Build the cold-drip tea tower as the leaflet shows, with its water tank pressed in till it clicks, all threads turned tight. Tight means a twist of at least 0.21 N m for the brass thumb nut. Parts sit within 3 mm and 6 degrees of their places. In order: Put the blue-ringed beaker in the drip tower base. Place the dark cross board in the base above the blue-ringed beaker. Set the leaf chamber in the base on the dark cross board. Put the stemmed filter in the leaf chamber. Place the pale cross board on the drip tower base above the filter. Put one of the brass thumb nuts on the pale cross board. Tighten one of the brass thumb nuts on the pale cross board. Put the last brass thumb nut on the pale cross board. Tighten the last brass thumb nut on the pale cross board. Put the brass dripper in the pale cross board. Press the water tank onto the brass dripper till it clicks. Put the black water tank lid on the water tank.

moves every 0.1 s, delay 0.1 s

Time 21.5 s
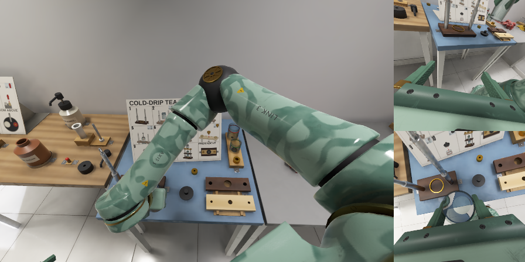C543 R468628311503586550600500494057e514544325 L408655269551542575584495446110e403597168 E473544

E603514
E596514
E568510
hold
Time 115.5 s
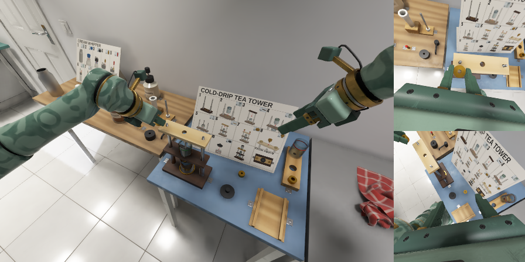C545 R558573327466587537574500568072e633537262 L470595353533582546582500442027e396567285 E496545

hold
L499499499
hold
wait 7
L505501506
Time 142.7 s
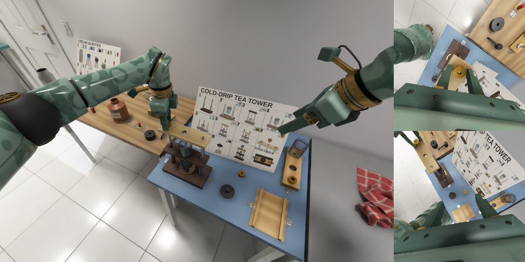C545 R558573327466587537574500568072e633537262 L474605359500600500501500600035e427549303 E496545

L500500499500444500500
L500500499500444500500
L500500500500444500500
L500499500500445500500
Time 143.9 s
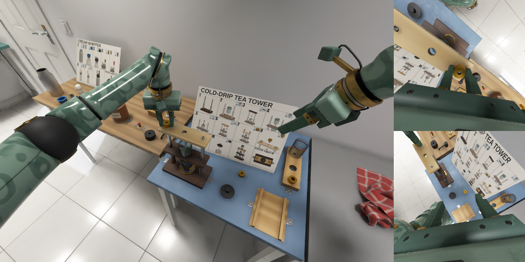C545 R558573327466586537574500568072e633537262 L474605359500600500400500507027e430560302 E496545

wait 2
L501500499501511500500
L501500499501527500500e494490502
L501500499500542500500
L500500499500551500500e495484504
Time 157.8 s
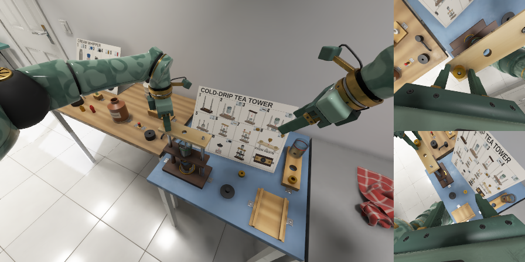C545 R558573327466587537574500568072e633537262 L474605359500600500525500403042e428539304 E496545

R497529506496500496500 L499476498
R496542510495501495500 L494470494501497498500
R495549511493501494496 L489471488501494496500
R494553511493501493500 L480476480502491493500
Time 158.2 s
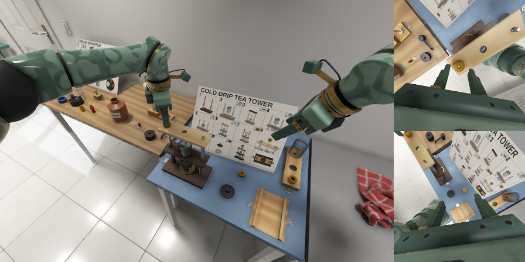C545 R557583329470590532574500567069e631539267 L473597358501600501526501403042e425534303 E496545

R494554512493501493497 L473482474502488491500
R494554512493501493500 L469484471503486490500
R494554512493501492497e477514530 L469485469504485490500
R495555512493501492500e475515529 L469485469504485490500
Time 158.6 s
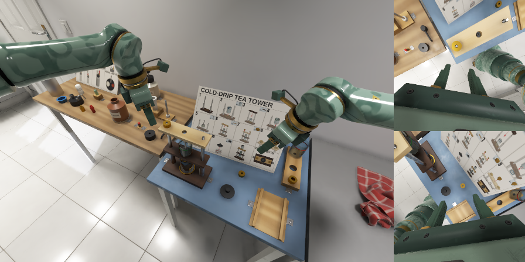C545 R555606334479595522575501566062e624545279 L463589348512599507541501409042e403531295 E496545

R495554512493501493500e473518527 L468485469504485490500
R495554512492501493500 L467484470505485491500
R495553511493500493496 L467484470506485491500
R495548510494500494500 L468485470506485491500
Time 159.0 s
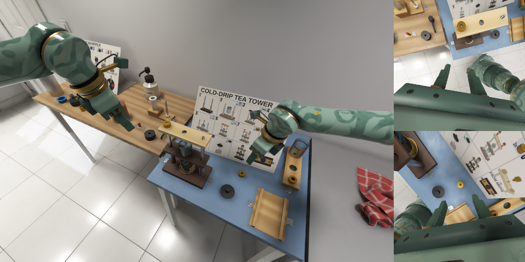C545 R553630340490599510576501566059e612552291 L450582336523596518560501420042e382533279 E496545

R496542509495501494500 L468485471506485492500
R497533508496501495500 L471486473506487493500
R498525506497500497500 L475488477506489494500
R499513503 L480491482505491496500
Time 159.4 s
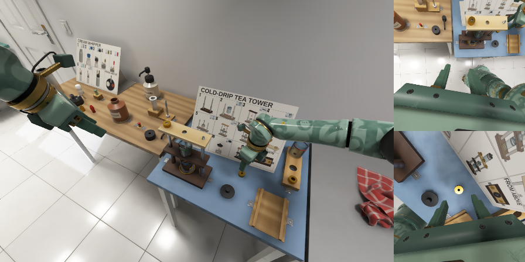C545 R551648343498600502576500565055e600561298 L437575324529590533576500435042e368536257 E496545

R500504501500500499500 L485493487503493497500
L492496492
hold
hold
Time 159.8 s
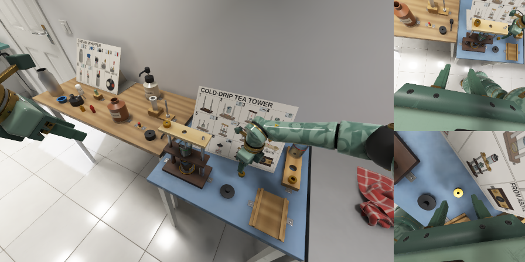C545 R551652344500600500576500565055e597563299 L430572319529586541582499443042e363537245 E496545

hold
R500499500
hold
hold
hold
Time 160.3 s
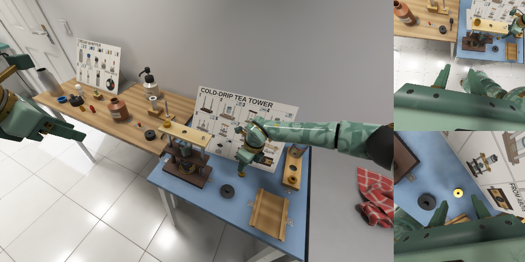C545 R551652344500600500576500565055e597563299 L430573319529587540582499442042e364537245 E496545

hold
R499511498
R498522498
R498529498
R499528499500501500500
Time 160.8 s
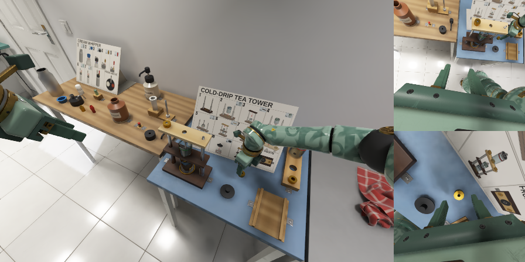C545 R550658344500600500576500565055e595566299 L430573319529587540582499442042e363537245 E496546

R500523499
R500516499
R500508499
R500503500
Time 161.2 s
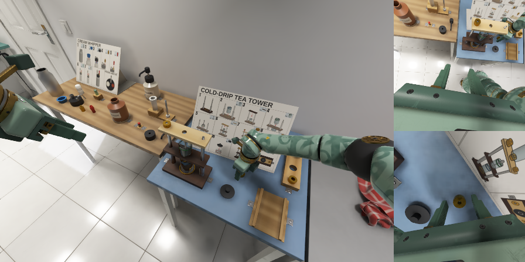C545 R550667344500600500576500565055e591572299 L430573319529587540582499442042e363537245 E496545

hold
hold
R500499499500500500460
R500499499500500500460
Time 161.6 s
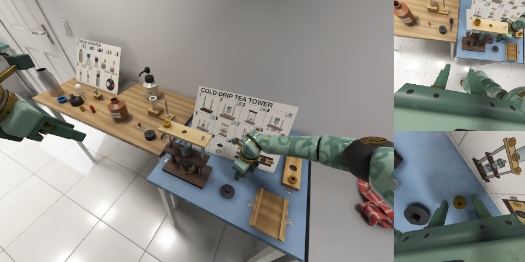C545 R550667344500600500576500565053e591573299 L430573319529587540582499442042e363537245 E496545

R501499500500500500462
hold
hold
hold
R499487499
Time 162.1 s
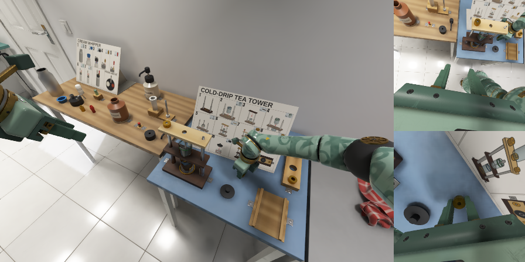C545 R550667344500600500576500565026e591572298 L430573319529587540582499442042e363537245 E496545

R497473499
R492461498
R487455496
R481451496
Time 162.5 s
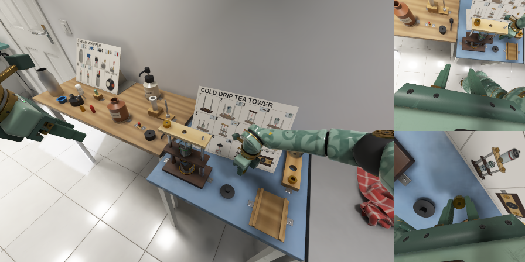C545 R549657343500600500576500565026e594567299 L430573319529587540582499442042e363537245 E496545

R479449496499499500500
R477448495
R476448495
R475449495
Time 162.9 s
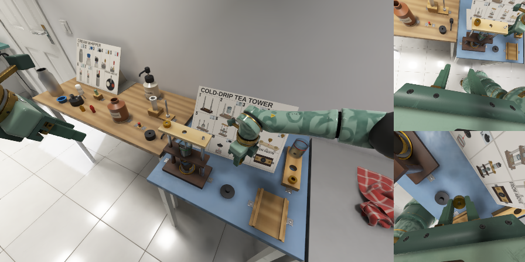C545 R541636342500600500576500565026e595556302 L430573319529587540582499442042e363537245 E496545

R473449496
R471450496
R469452497
R467455499
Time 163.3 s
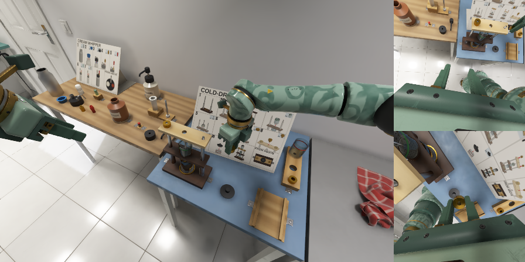C545 R531618340500600500576500565026e591545306 L430573319529587540582499442042e363537245 E496545

R465458501
R465463502
R467468503
R473476503
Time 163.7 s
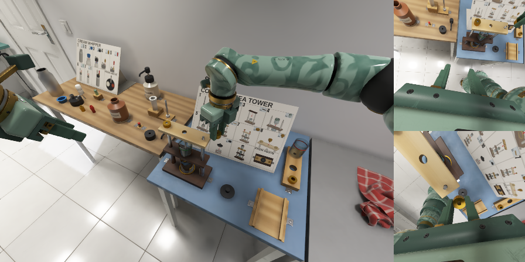C545 R515598341500600500576500565026e580535309 L430573319529587540582499442042e364537245 E496545

R481484502
R490492501
hold
hold
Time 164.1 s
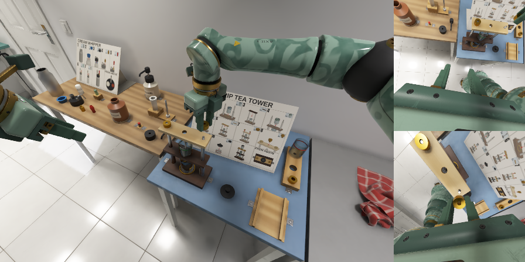C545 R506590342500600499576500565026e571531311 L430573319529587540582499442042e364537245 E496545

hold
hold
hold
R501499499500501500500
hold
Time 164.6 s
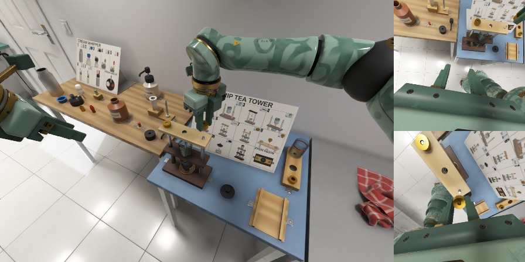C545 R506590342500600500576500565026e571531311 L430573319529587540582499442042e364537245 E496545

hold
R500500500
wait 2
R500507501
R499515502
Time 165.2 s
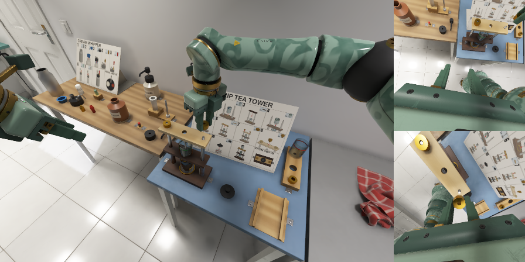C545 R506591342500600500576500565026e572531311 L430573319529587540582499442042e364537245 E496545

R499518502
R500516501
R501513500
R501510500
